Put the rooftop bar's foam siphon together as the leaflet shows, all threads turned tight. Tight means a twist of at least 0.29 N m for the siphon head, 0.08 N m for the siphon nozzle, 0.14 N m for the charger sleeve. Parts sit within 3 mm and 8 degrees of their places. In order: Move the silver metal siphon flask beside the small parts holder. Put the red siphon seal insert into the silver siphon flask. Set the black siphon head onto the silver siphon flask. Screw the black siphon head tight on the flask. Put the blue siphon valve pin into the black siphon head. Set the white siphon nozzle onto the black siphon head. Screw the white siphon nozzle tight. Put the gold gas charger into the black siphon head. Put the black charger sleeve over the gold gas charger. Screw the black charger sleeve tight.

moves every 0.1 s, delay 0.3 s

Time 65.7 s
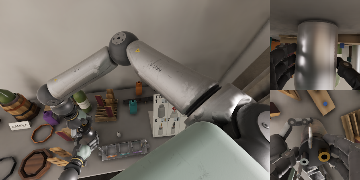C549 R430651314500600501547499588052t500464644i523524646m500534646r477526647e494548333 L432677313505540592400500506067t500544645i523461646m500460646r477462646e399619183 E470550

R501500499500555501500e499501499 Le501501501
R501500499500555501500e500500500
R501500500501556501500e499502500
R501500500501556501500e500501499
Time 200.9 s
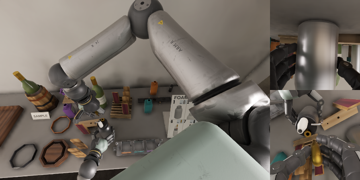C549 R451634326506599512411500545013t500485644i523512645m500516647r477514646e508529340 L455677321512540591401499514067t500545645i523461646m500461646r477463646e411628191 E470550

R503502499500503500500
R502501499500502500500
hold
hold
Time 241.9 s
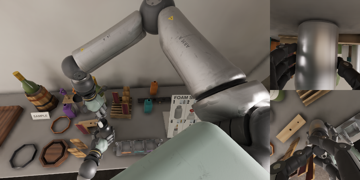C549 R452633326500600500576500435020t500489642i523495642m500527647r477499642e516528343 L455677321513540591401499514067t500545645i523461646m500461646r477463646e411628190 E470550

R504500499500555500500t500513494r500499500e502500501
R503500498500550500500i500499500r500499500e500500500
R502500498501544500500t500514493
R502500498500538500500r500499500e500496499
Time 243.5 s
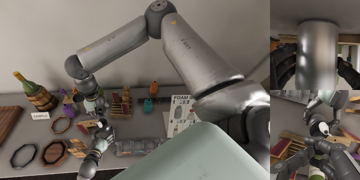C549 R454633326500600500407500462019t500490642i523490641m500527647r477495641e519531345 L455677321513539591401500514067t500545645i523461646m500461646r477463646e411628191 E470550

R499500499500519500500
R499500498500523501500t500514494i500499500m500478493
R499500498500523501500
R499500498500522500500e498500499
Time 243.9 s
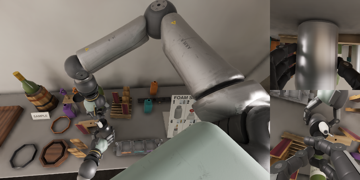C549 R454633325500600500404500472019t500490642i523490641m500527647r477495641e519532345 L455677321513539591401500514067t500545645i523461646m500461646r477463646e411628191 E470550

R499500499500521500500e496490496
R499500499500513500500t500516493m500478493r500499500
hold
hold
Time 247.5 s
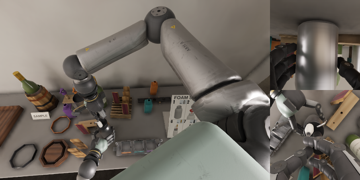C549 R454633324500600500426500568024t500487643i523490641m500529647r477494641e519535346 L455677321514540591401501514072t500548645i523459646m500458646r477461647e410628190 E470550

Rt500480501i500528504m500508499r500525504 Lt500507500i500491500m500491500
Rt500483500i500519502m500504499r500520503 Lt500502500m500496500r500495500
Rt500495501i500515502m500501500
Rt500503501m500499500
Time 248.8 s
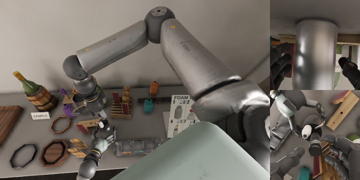C549 R454632324500600500426500568045t500471645i523526647m500534647r477526646e520535346 L455677320513540591401500514090t500555645i523447646m500447647r477447647e410627190 E470550

R495465492m500504500e499475492 L499488471
R493464490m500499500e495469487 L499486470
R491465489e494471486 L499486470
R489467488m500497500e492478487 L499487472
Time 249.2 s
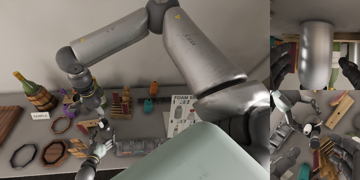C549 R452620322500600500426500568063t500462645i523537646m500543647r477537646e519524343 L454674311513540591401499514090t500555645i523447646m500447647r477447647e407624182 E470550

R490473488m500497500e493485490 L500489477
R493481491m500497500 L500492485
R497488495 L500496491
R499493498 L501498495
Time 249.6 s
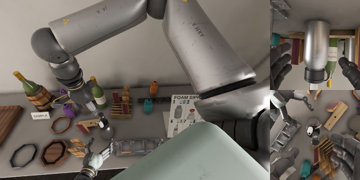C549 R448606318500600500426500568062t500461645i523538646m500540647r477538646e516513338 L454668299513540591401499514090t500555645i523447646m500447647r477447647e403618174 E470550

R500496498 L502499497
Re500495497 L501499498
hold
R502499499
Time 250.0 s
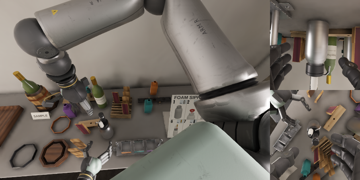C549 R446603316500600500426500568060t500461645i523538646m500539647r477538646e515512336 L453667296513540591401499514090t500555645i523447646m500447647r477447647e403616171 E470550

hold
hold
hold
hold
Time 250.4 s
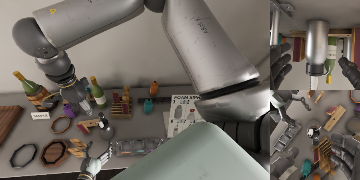C549 R446603316500600500426500567060t500461645i523538646m500539647r477538646e515510336 L453667296513540591401499514090t500555645i523447646m500447647r477447647e402616171 E470550

hold
hold
hold
hold
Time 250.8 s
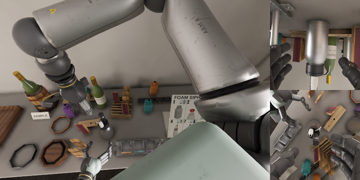C549 R446603316500600500426500567060t500461645i523538646m500539647r477538646e515510335 L453667296513540591401499514090t500555645i523447646m500447647r477447647e402616171 E470550

hold
hold
hold
hold
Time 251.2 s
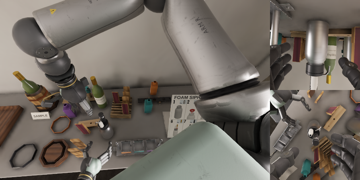C549 R446603316500600500426500567060t500461645i523538646m500539647r477538646e515510336 L453667296513540591401499514090t500555645i523447646m500447647r477447647e402616171 E470550

done
